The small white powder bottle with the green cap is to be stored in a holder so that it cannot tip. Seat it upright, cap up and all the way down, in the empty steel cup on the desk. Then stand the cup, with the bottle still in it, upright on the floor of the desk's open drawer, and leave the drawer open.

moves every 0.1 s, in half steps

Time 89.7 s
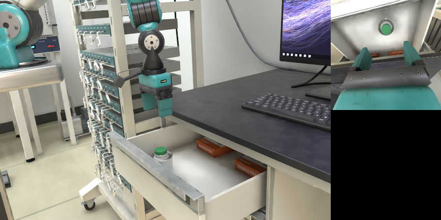C518 R488569451500600500446500584079e470443449

done
